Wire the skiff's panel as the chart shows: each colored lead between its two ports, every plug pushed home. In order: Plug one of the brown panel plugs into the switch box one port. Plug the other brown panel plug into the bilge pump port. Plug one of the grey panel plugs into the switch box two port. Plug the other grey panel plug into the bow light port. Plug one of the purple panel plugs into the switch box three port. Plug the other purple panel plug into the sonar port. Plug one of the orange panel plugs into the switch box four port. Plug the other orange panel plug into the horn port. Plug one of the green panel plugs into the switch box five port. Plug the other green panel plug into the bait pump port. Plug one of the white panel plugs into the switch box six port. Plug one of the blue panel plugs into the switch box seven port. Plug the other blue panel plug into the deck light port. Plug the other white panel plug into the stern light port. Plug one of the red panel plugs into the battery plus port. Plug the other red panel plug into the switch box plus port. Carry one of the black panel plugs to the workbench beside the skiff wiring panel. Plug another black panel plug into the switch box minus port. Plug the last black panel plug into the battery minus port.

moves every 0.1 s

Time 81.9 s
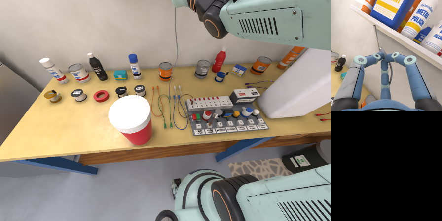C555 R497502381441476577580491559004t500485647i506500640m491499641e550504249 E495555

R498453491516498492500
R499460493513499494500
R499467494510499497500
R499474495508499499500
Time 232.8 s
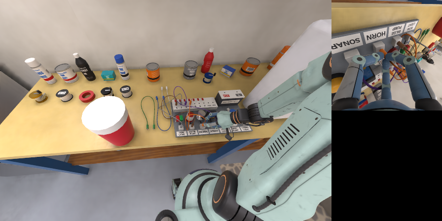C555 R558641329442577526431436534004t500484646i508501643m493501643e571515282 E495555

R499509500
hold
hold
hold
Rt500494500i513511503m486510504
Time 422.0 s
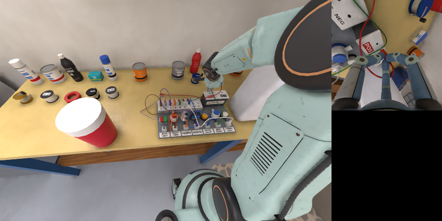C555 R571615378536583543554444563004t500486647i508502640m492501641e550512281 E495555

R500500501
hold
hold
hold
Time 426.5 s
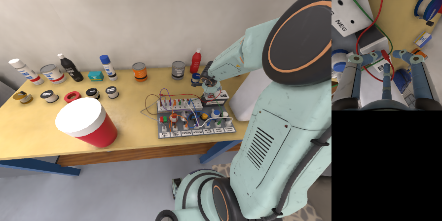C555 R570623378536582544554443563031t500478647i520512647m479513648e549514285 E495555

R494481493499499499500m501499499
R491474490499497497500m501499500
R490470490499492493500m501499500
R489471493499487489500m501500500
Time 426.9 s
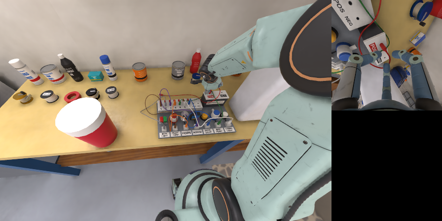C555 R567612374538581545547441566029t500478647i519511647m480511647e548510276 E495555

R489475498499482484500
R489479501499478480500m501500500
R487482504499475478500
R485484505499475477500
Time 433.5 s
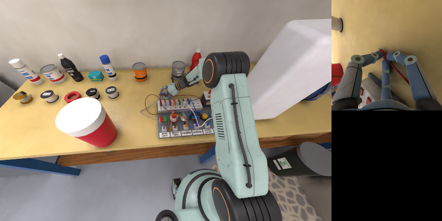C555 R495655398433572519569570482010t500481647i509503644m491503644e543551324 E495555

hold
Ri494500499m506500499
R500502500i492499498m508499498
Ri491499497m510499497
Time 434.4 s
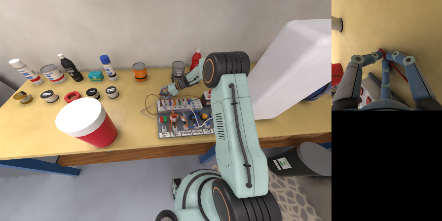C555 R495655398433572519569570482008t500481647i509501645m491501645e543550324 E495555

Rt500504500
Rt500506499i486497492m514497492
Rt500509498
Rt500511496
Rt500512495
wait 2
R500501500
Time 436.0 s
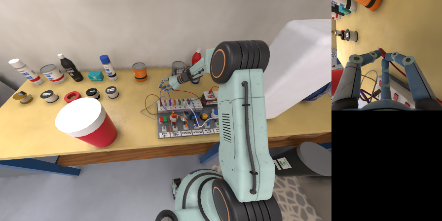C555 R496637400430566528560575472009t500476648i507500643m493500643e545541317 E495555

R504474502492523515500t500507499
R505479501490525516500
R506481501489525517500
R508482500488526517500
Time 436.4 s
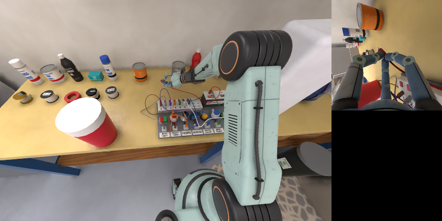C555 R499627401429554545524579443004t500483647i507500643m493500643e547533311 E495555

R509483499488526517500
R510483497489526518500
R511484496489526518500
R512484496489526518500
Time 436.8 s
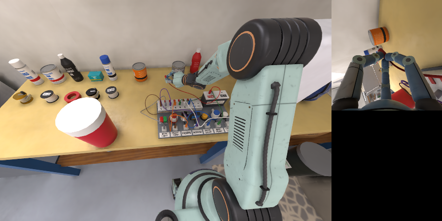C555 R504619401437545563478568430004t500483647i507500643m493500643e547527304 E495555

R513485496489525518500
R514485495490525518500
R514485495490525518500
R515486495490525519500
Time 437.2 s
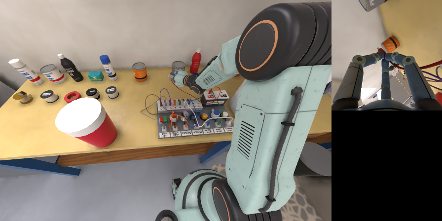C555 R510613399452541578436544437004t500483647i507500643m493500643e546520296 E495555

R516487494491525520500
R516487493492525521500
R516487493492525521500
R517488493493525521500
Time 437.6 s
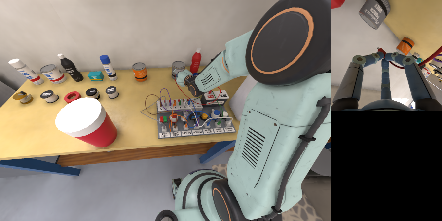C555 R518607396471538588408512464004t500483647i507500643m493500643e545516288 E495555

R517489493494525522500
R517490492494524522500
R518491491494524522500
R517492491495523523500
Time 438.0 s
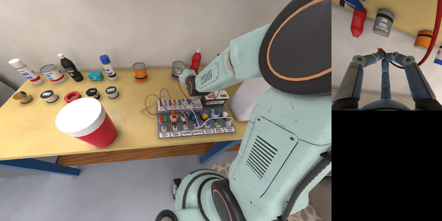C555 R526603392490540591403477499004t500483647i507500644m493500643e544512281 E495555

R517494490495523523500
R517496489495523523500
R516497488496523523500
R515501487496524524500
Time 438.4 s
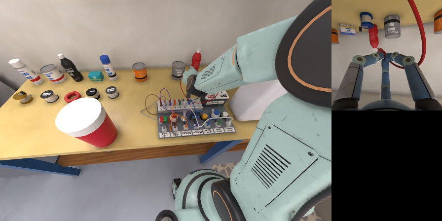C555 R534601387506545589423446532004t500483647i507500644m493500643e544509275 E495555

R514503486496523524500
R513506486496523524500
R512508486495523524500
R510511486495523524500
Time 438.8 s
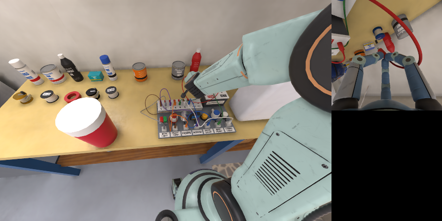C555 R540604381517555582463427557004t500483647i507500644m493500643e545508271 E495555

R508512486496523523500
R508513486496523523500
R508515487496523522500
R508521486495522520500
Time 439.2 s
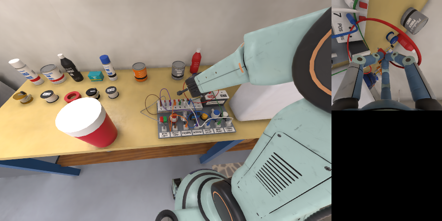C555 R543611374523566572510425566004t500483647i507500644m493500643e545508270 E495555

R509529485494520516500
R508535487492515510500
R506537491491510506500
R503531495493505503500
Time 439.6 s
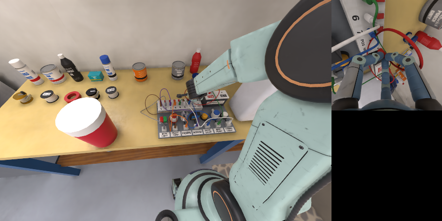C555 R546626369526577559534436569004t500483647i507500644m493500643e544510277 E495555

R501521498495501500500
R501510499
hold
R500500499
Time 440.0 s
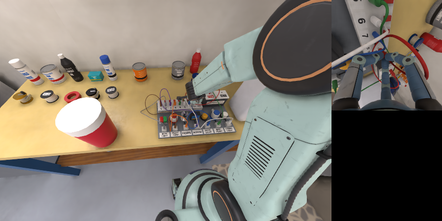C555 R546630369526578556534438571004t500483647i507500644m493500643e543512282 E495555

hold
hold
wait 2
R502503502505501497500
R503506503509501496500
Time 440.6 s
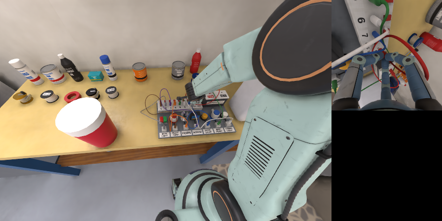C555 R547631369528576558533436569004t500483647i507500644m493500644e542513282 E495555

R501508503508500497500
R501508502505499498500
R501509500
R500508500501500500500
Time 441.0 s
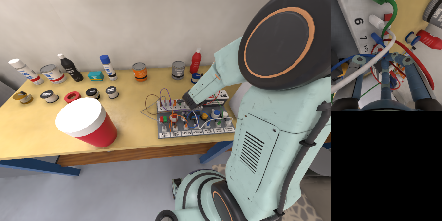C555 R547634370530571564531429564004t500483647i507500644m493500644e541515287 E495555

R497505498
R495502495
R495500493
R495500493
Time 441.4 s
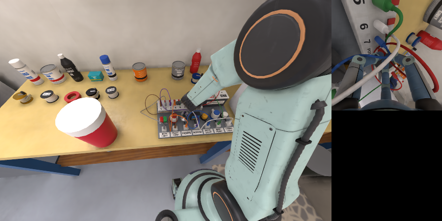C555 R546635368530570564531429563004t500483647i507500644m493500644e540515287 E495555

R495500494
R495500495
R499498499
R503497503
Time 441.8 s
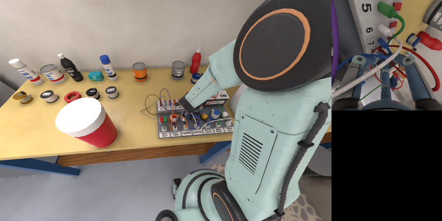C555 R544635366530570564531429563004t500483647i507500644m493500644e539515286 E495555

R504496505
R504496505
R503498503
R501499501
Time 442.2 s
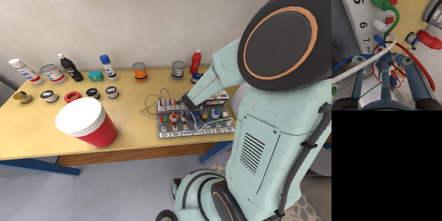C555 R546634368530570564531429563004t500483647i507500644m493500644e540515285 E495555

hold
hold
hold
R500493500501500500500
R501485500502498500500
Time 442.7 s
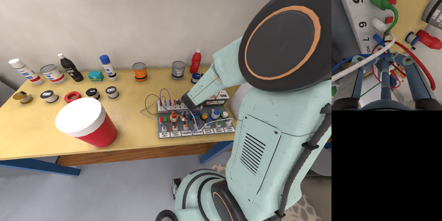C555 R546632368530570565531429563004t500483647i507500644m493500644e540514284 E495555

R501475498502494500500
R502467497501490500500
R503464496498484502500
R503467496496482504500
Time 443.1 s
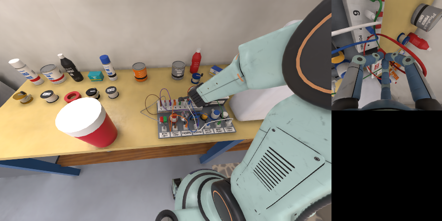C555 R546619367519570569522429567004t500483647i507500643m493500644e546508270 E495555

R502477497497486505500
R501488499498492504500
R500493500498494504500
R500494499498495504500
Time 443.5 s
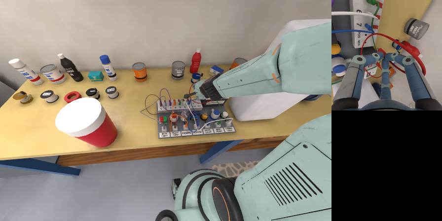C555 R546612366503573568515432572004t500483647i507500643m493500644e549505262 E495555

R503496496497496504500
R503496496497496504500
R500493500499495504500
R500492501500495504500
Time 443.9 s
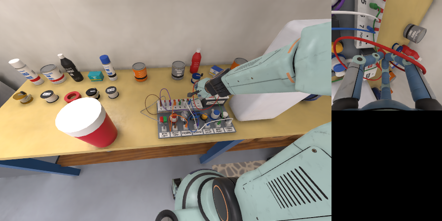C555 R547610365495576565514436576004t500483647i507500643m493500644e550505259 E495555

R501492498499491505500
R503486495498483506500
R504482492499477504500
R504482489502472499500
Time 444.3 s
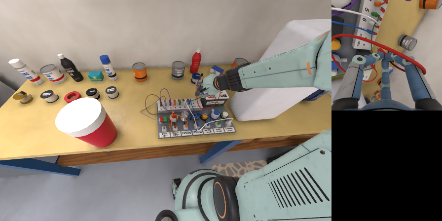C555 R547604363475576560500438578004t500483647i507500643m493500644e551504256 E495555

R504485489505470495500
R504490488506469493500
R504495488506468494500
R505502489506468496500
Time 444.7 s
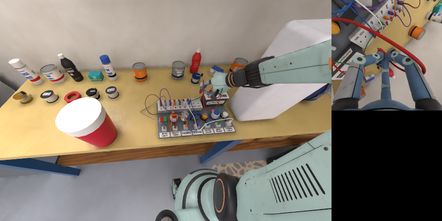C555 R548599357456574551461433563004t500483647i507500643m493500643e553505257 E495555

R505507492506470498500
R503511495505472499500
R502511498504477500500
R502509499503485501500
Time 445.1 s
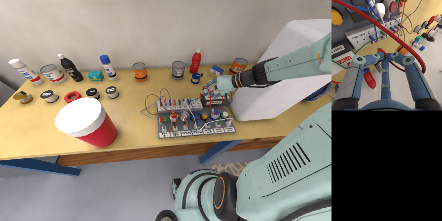C555 R550603354440572535438431537004t500483647i507500643m493500643e558507268 E495555

R501506500502491501500
hold
hold
hold
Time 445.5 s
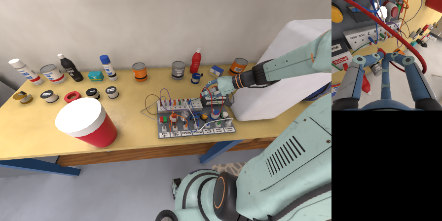C555 R550605354437571531436429530004t500483647i507500643m493500643e560508271 E495555

hold
hold
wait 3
R499507504500499501500
R499516510500499502500
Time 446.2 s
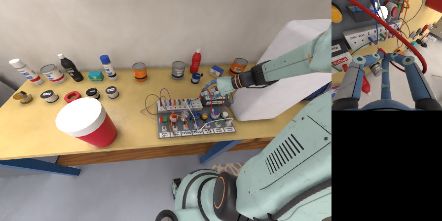C555 R549607356436570530436429530004t500483647i507500643m493500643e561509273 E495555

R499527518501500503500
R499535522502501504500
R499536521
R499532517501500502500
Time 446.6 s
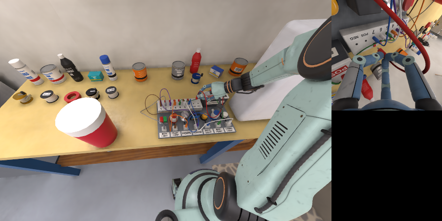C555 R549621364433567532440426529004t500483647i507500643m493500643e566516286 E495555

R498527514
R499522511
R499516508
R500511505
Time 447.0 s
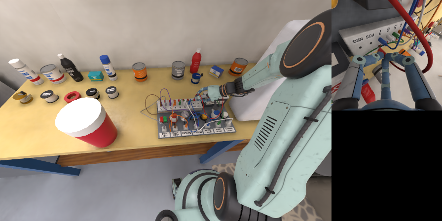C555 R548629369432566532441425529004t500483647i507500643m493500643e569522296 E495555

R500505502
hold
hold
hold
hold
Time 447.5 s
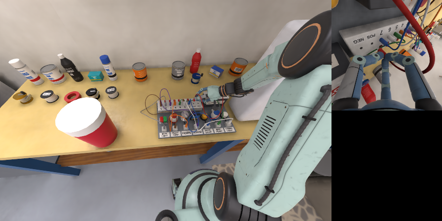C555 R548630369432566532440425529004t500483647i507500643m493500643e569523297 E495555

R501505499
R502509498
R503511498
R503510498
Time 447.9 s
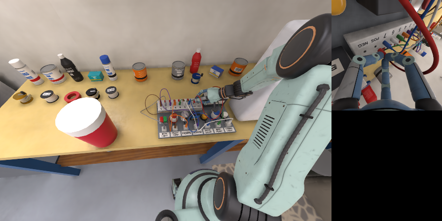C555 R549634368432566532440425529004t500483647i507500643m493500643e570524298 E495555

R501507500
R499504502
R498503502
R498502502
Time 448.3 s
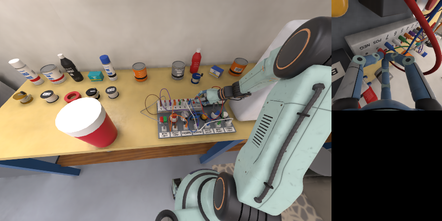C555 R549636369432566532440425529004t500483647i507500644m493500644e570525300 E495555

R499502502
R500503501
R500505500
R500505500
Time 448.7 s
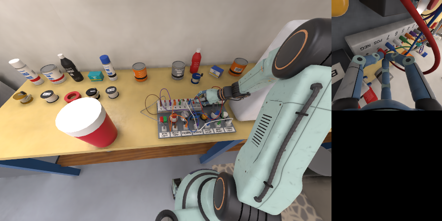C555 R549637369432566532440425528004t500483647i507501644m493501644e570526301 E495555

R500504500
Rt500501500
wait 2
R500504500
R500506500
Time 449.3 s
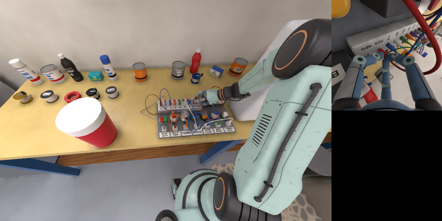C555 R549637369432566532440425528004t500484647i507502644m493502644e571526301 E495555

R500507500
R500508499
R499509499
R499509500
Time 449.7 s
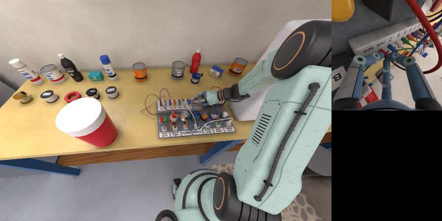C555 R549639369432566532441425528005t500484647i507504645m493504644e571527302 E495555

hold
hold
hold
Rt500494500i514508502m486508502
Ri516509502m484509502
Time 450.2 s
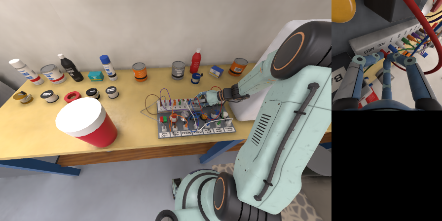C555 R550640369432566532441425528011t500482647i510506644m490506644e571527302 E495555

R499504500i518510503m481510503
R500499500i508504502m491505502
R501497499t500499500i500500501m500500501
R502497499i497498500m504498500
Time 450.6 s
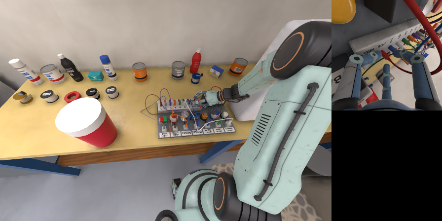C555 R550639368432566532440425529032t500478647i522512647m478513647e571528302 E495555

R504494498500501500500
R506490496500503500500i498499499
R509484491500507500500
R511476487500512500500
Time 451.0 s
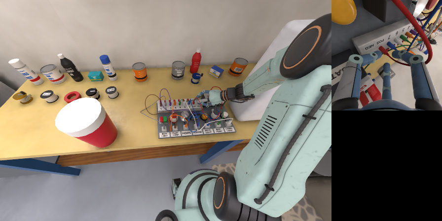C555 R553634366435566537443425533028t500478647i519511646m481511647e571524297 E495555

R513467481500518500500
R513460476500522500500
R510455475499523501500
R508453476497523502500
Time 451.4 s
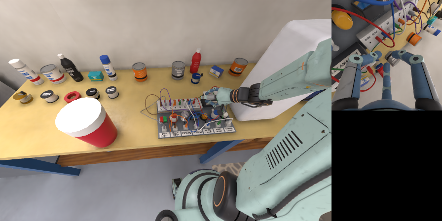C555 R558616357450566556458425550028t500478647i519511646m481511647e563510275 E495555

R508457479494523505500
R510463483491523509500
R513471487488524513500
R517479489486524516500
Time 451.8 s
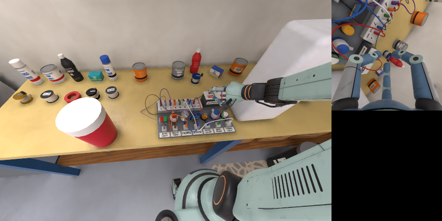C555 R564600349461568562491430571028t500478647i519511646m481511647e553504254 E495555

R520485489486525518500
R523488488486525518500
R524490487486526518500
R524492487486526518500
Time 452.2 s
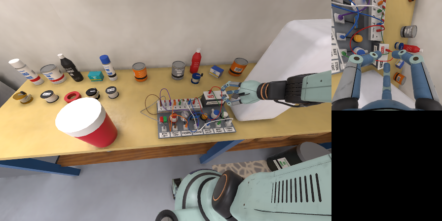C555 R574595344466570562537449578028t500478647i519511646m481511647e549504248 E495555

R524493487487526517500
R524494486488527517500
R524495486488527517500
R525496486489527518500
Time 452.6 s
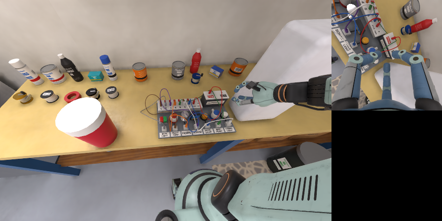C555 R585593337472573562576478561028t500478647i519511646m481511647e548504247 E495555

R525496486489527518500
R525497486489528517500
R525497486490528517500
R525497486491528517500
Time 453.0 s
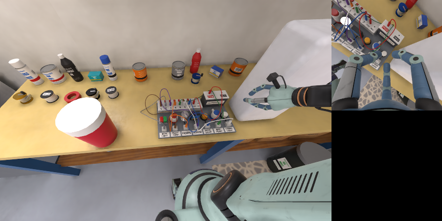C555 R596591331477575561596508525028t500478647i519511646m481511647e548504247 E495555

R525498486491528517500
R525499486491528517500
R525499486492528517500
R525499486493528517500
